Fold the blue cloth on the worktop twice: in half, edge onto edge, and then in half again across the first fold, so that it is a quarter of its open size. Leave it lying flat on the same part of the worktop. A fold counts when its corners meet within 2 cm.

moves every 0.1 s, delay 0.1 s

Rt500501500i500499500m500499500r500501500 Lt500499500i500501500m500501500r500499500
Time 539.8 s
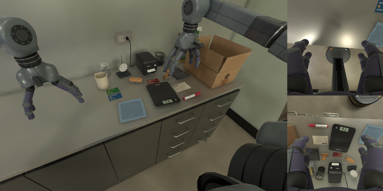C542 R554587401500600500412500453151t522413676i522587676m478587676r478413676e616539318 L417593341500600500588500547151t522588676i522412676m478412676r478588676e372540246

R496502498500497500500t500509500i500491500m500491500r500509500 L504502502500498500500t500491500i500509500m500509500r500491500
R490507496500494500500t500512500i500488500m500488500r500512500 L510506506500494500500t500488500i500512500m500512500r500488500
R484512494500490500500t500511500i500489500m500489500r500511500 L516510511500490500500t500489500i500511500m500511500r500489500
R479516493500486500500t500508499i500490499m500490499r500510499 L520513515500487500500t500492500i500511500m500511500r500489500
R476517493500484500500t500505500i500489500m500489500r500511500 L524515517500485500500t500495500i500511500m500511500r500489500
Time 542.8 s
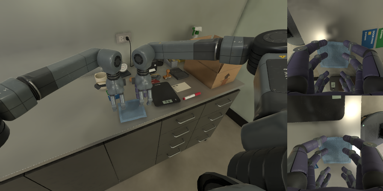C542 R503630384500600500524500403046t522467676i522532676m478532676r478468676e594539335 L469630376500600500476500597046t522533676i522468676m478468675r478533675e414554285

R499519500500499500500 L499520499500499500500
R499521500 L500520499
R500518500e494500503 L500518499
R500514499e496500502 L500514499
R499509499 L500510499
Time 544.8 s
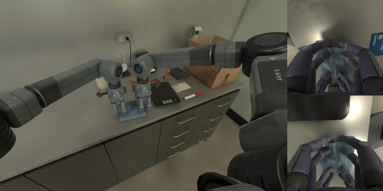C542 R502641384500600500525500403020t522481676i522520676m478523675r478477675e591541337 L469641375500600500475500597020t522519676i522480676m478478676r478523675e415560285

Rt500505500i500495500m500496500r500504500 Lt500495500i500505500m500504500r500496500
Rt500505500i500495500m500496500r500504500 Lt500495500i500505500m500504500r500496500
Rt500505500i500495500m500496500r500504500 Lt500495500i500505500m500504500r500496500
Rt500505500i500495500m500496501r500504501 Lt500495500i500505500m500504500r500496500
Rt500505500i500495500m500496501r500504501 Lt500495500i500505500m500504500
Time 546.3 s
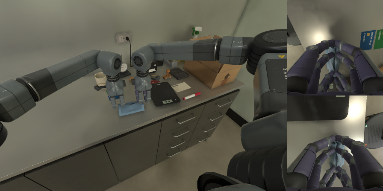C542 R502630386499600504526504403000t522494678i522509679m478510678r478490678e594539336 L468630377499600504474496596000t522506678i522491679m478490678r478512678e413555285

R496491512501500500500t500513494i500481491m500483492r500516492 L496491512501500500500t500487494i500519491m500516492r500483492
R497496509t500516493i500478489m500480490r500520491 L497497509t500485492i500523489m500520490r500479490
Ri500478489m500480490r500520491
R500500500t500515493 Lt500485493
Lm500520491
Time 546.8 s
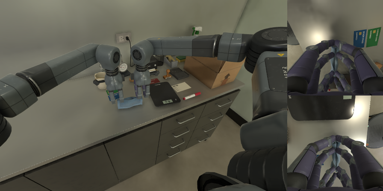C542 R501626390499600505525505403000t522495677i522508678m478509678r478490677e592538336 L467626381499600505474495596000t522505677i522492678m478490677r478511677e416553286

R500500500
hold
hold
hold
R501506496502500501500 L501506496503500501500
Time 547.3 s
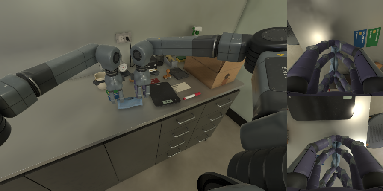C542 R501626390499600505525505403000t522495677i522508678m478509678r478490677e592538336 L467626381499600505474495596000t522505677i522492678m478491677r478511678e416553286

R502513492505500501500 L502512492505500502500
R504515488508500502500 L503515488507500502500
R505514485510500503500 L504514485510500502500e478495489
R505513481511500503500 L505512482511500503500
R505511480512500503500 L505510480512500503500
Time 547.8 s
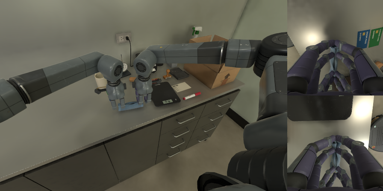C542 R502633385495598518525519405000t522495677i522508678m478509677r478490677e598540333 L468633376495598518474481595000t522505677i522492678m478491677r478511678e408552282

R505509481512500503500e521512487 L505510480512500503500
R505509481511500503500e519511487 L505510481511500503500
R505509483510500503500 L505509484510500503500
R504507487508500502500 L503507487508500503500
R502504493505500501500 L502504492
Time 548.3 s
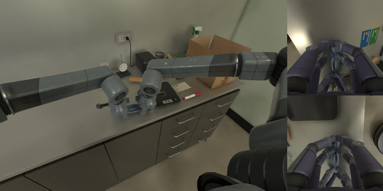C542 R505638376489592538523540411000t522495677i522508678m478509677r478490677e609544326 L471638367490591539476460588000t522505677i522492678m478491677r478512678e399548277

hold
hold
hold
hold
hold
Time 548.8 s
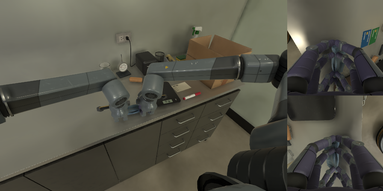C542 R505638375489590541523543413000t522495677i522508678m478508677r478490677e610545325 L471639366489591540476458588000t522505677i522492678m478491677r478512678e399548276

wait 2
Rt500513493i500479490m500482491r500518491 Lt500487494i500521490m500518492r500481491
Rt500501496i500493494m500495495r500506495 Lt500499497i500507495m500505496r500493495
Rt500482498i500514497m500514498r500487498 Lt500515499i500486498m500486499r500511498
Rt500476499i500525498m500524499r500477499 Lt500521499i500475498m500476499r500521498
Rt500476500i500525500m500526500r500475500 Lt500525500i500475500m500474500r500523500
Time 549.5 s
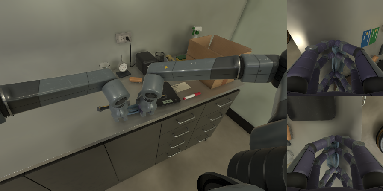C542 R505638375489591541523542413000t522490675i522508676m478510675r478489675e610545325 L471638366489591540476458588000t522509676i522491676m478489676r478513676e399548277

Rm500516501r500484501 Lt500516500m500484500r500515500
Rm500506500r500494500 Lm500494500r500505500
hold
R500498498499500500500 L501498498499500499500
R501494493495500499500 L502492493495501498500
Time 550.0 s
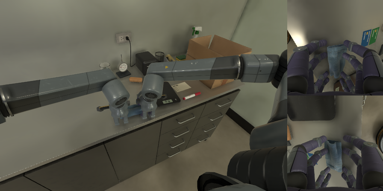C542 R505638375489591541523542413047t522467675i522533676m478534676r478466676e610545325 L471638366489591540476458588048t522534676i522467676m478466676r478534676e399548277

R503489491491500497500 L503486490490501497500
R505481492487500496500 L503482492486503497500
R508476496485500496500 L504482496486507497500
R518476502487500496500 L505486500490512498500
R526479506490500497500 L506492501493516499500
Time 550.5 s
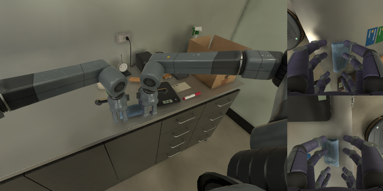C542 R508631371494597524525525406048t522466675i522533676m478534676r478466676e611544324 L473631362495597523480476595048t522534676i522466676m478466676r478534676e399547277

R530481507492500498500 L507495502495518499500
R530481508494500498500 L507496502497519500500
R530483509495500498500 L506496503497519500500
R530484509495500498500 L506496503497518500500
R531484509495500499500 L506497503497518501500
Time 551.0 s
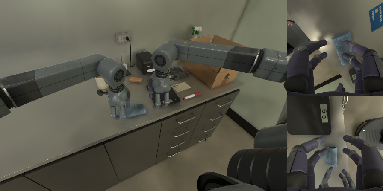C542 R523620374497599510526510404048t522466675i522533676m478534676r478466676e618547317 L477628362502599514513486598048t522534676i522466676m478466676r478534676e401549279

R531485509496500499500 L508498502498519501500
R530486509496500498500 L507498502498518501500
R526487507496500498500 L506498503498518501500
R520490506 L506498503498519501500
R513493504499500499500 L506498503498518501500
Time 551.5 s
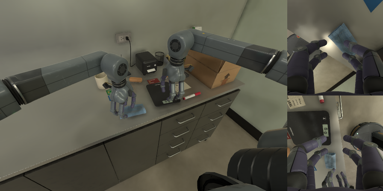C542 R540612379499600501526502403048t522466675i522533676m478534676r478466676e623550311 L480627364504600508547491588048t522534676i522466676m478466676r478534676e406551281

R507496502499500499500 L507498503498518501500
L507498503499519501500
L507498503499519501500
L507498502499518502500
L506498502499518502500
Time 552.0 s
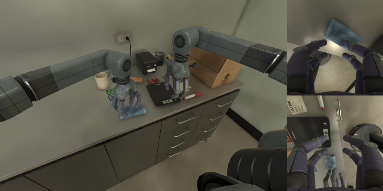C542 R544610380500600500526500403048t522466675i522533676m478534676r478466676e624550310 L484626365504600503575495566048t522534676i522466676m478466676r478534676e411551284

L507498503499518502500
L507498503499518502500
L507499503499518502500
L505499502500515501500
L504499501500511501500
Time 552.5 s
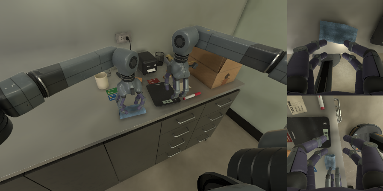C542 R544610380500600500526500403048t522466675i522533676m478534676r478466676e623550310 L488625367501600500593500536048t522534676i522466676m478466676r478534676e418551287

L502499500500506500500
hold
hold
L498503506500501500500
L497506512
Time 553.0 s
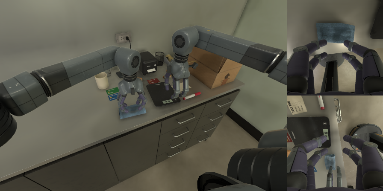C542 R544610380500600500526500403048t522466675i522533676m478534676r478466676e623550310 L489625367500600500597500526048t522534676i522466676m478466676r478534676e419551287

L497510516500502500500
L496514517
L497520513501502500500
L498523507
L499521502
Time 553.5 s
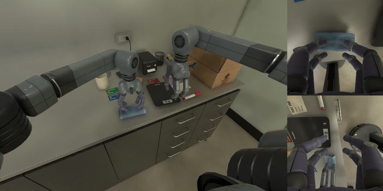C542 R544610380500600500526500403048t522466675i522533676m478534676r478466676e623550310 L487632375500600500597500522048t522534676i522466676m478466676r478534676e426555289

L499518500
L499512500
L500508500
L500504500
Lm500501500
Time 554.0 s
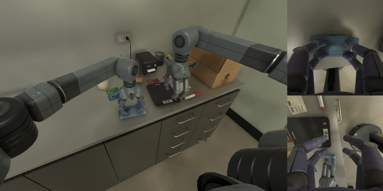C542 R544610380500600500526500403048t522466675i522533676m478534676r478466676e623550310 L487640375500600500598500522048t522534676i522467676m478466676r478534676e427559289

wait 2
Lt500495500i500505500m500505500r500495500
hold
Lt500495500i500505500m500505500
Lt500495500i500505500m500505500r500495500
Lt500495500i500505500m500505500r500495500
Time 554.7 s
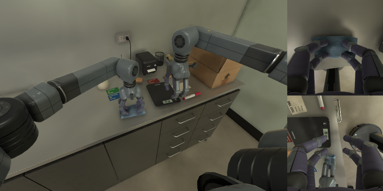C542 R544610380500600500526500403048t522466675i522533676m478534676r478466676e623550310 L487640376500600500598500522039t522529676i522471676m478470676r478529676e427559289

Lt500495500i500505500m500505500
Lt500495500i500505500m500505500r500495500
Lt500495500i500505500m500505500r500495500
Lt500495500i500505500m500505500
Lt500495500i500505500m500505500r500495500
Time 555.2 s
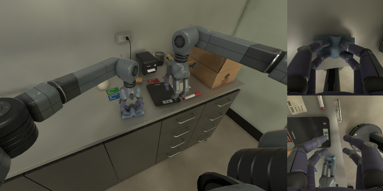C542 R544610380500600500526500403048t522466675i522533676m478534676r478466676e623550310 L487640376500600500598500522025t522521676i522477676m478477676r478523676e427559289

Lt500495500i500505500m500505500r500496500
Lt500495500i500505500m500505500r500496500
Lt500495500i500505500m500505500r500496500
Lt500495500i500505500m500505500r500496500
Lt500494500i500506500m500505500r500495500
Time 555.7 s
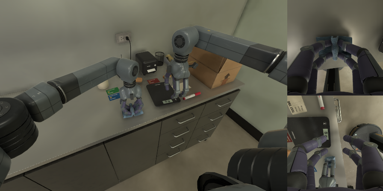C542 R544610380500600500526500403048t522466675i522533676m478534676r478466676e623550310 L487640376500600500598500522012t522514676i522483676m478483676r478517676e427559289

Lt500494499i500506499m500505500r500495500
Lt500495499i500504499m500506500r500495500
Lt500498499i500502499m500507500r500494500
Lm500508499r500493499
Lm500503499r500495499
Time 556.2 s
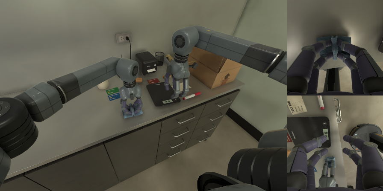C542 R544610380500600500526500403048t522466675i522533676m478534676r478466676e623550310 L487640376500600500598500522009t522512677i522484677m478487678r478515677e427559289

Lt500492497i500510497m500510496r500491496
Lt500488495i500516494m500516492r500484493
Lt500485493i500520491m500521490r500480490
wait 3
L500497499500500498500
L499489499501500495500
L499483500502500490500
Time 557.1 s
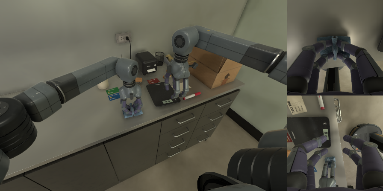C542 R544610380500600500526500403048t522466675i522533676m478534676r478466676e623550310 L487639375502600501598498522005t522511676i522486676m478489677r478513676e426559289

L499480500503500486500
L499482499504500483500
L499486499504500482500
L500490500504500482500
L500493500504500482500
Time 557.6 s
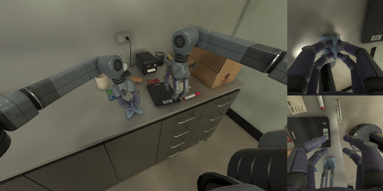C542 R544610380500600500526500403048t522466675i522533676m478534676r478466676e624550310 L488630376530595507593469521005t522511676i522487676m478489676r478513677e411562284

L500495500504500482500
L500496500504500482500
L501497499504500482500
L500499500504500482500
L501500500504500482500
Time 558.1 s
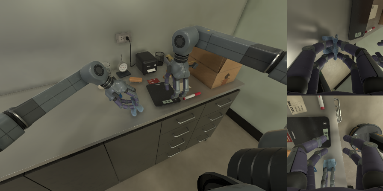C542 R544610380500600500526500403048t522466675i522533676m478534676r478466676e624550310 L489627376559579514577439517005t522511677i522487675m478490676r478514677e400574275

L501500500504500482500i500517493r500480491
L500501500503500483500
L500501500503500486500
L501501500503500490500
hold
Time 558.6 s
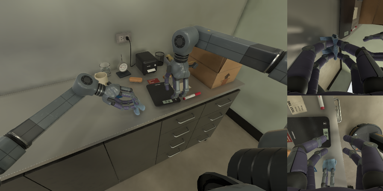C542 R544610380500600500526500403048t522466675i522533676m478534676r478466676e624550310 L490626376580558518557418512005t522512677i522488675m478490675r478514677e398589266

hold
hold
hold
L499500500
hold
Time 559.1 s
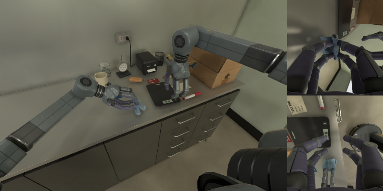C542 R544610380500600500526500403048t522466675i522533676m478534676r478466676e623550310 L490626376581556518555417512005t522512677i522488675m478491675r478514677e398591265

hold
hold
L497506499500500497500
L494512498501500494500
L491517497502500494500
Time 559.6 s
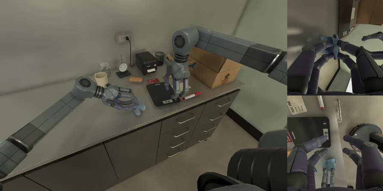C542 R543610380500600500526500403048t522466675i522533676m478534676r478466676e623550310 L489628376582554518553416512005t522512677i522488675m478491675r478514677e398592265

L489516497502500494500
L487514497
L486513496
L486509496499500505500
L486507496497500510500
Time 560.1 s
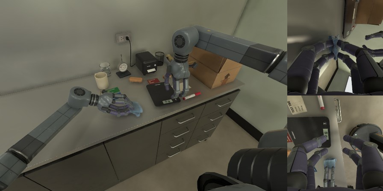C542 R544610380500600500526500403048t522466675i522533676m478534676r478466676e623550310 L483636374585549519548413511005t522512677i522488675m478491675r478514677e398598260

L489502498497500510500
L493501499498500509500
L496501499499500506500
hold
hold
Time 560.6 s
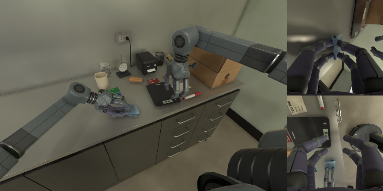C542 R544610380500600500526500403048t522466675i522533676m478534676r478466676e623550310 L478638373577562517560421513005t522511677i522487675m478490676r478514677e394592261

hold
L501499500500500501500
L502498500499500505500t500489495i500514495m500514494r500483493
L504498500497500510500t500499497i500503498m500502497r500495496
L505498501496500514500t500510499i500492500m500489500r500507499
L505498501496500517500t500512499i500488500m500486500r500511499e504470519
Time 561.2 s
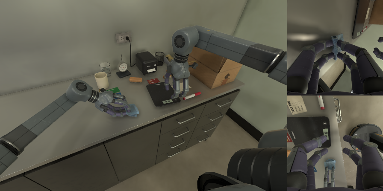C542 R544610380500600500526500403048t522466675i522533676m478534676r478466676e624550310 L479638374572568516566426515006t522512677i522487675m478489676r478514677e394589264

L504498501496500517500t500512500i500487501m500486501r500512500e506468520
L502498501496500517500t500506500i500493501m500492500r500507500e509471519
L497496499496500517500t500501500m500497500r500502500
L491492498496500516500
L488486497496500516500i500501500m500501500
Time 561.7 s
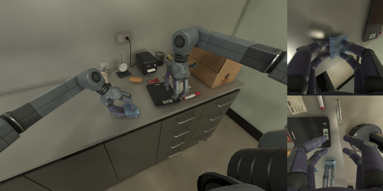C542 R544610380500600500526500403048t522466675i522533676m478534676r478466676e623550310 L479637374547588510585452520032t522526676i522475676m478475676r478525676e398573273

L490481497496501517500
L496481499496501517500
L505483501496500517500
L515486503496500517500
L521489505497500515500
